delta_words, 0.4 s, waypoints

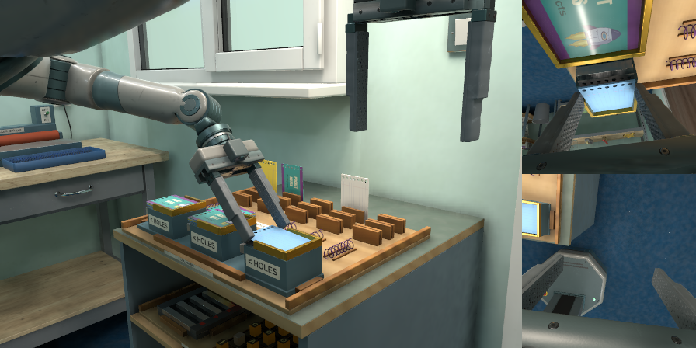R 169 70 529, 0 100 0, 69 0 -72, 128. L -1 269 752, 46 74 -49, 73 0 68, 74. Base. Camera 360, -1 23 97, 100 3 0

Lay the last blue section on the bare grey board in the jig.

R right 0 L right 1 down 1 near 1 open 12 B500500500
